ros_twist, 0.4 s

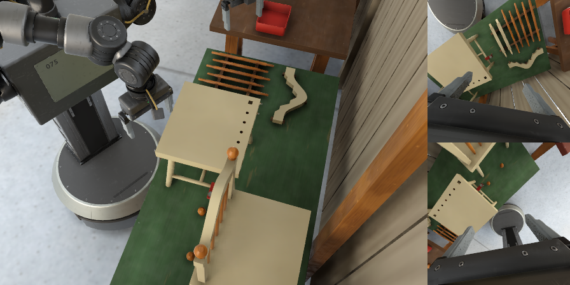R 456 30 534, 0 0 -100, 0 -100 0, 110. L 320 490 497, 13 -3 -99, 17 99 -1, 110. Base. Camera 981 -229 1375, -38 34 -86, 66 75 1

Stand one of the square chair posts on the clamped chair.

right_twist: {linear: {x: 0.000, y: 0.000, z: 0.000}, angular: {x: 0.00, y: 0.00, z: 0.00}}
right_gripper: {position: 0.110}
left_twist: {linear: {x: -0.070, y: 0.112, z: -0.151}, angular: {x: -0.03, y: -0.11, z: -0.52}}
left_gripper: {position: 0.110}
cmd_vel: {linear: {x: 0.000, y: 0.000}, angular: {z: 0.000}}
